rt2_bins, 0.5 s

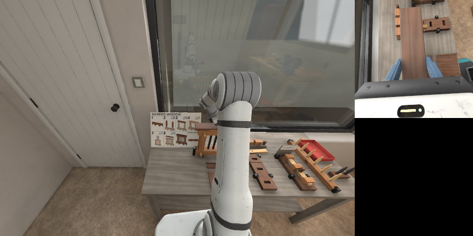R 575 -207 1077, -7 -57 -82, -99 11 0, 55. Base. Camera 9 141 1613, 78 -8 -62, -10 -100 0

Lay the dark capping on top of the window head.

0 130 125 128 129 127 125 156 128 128 128
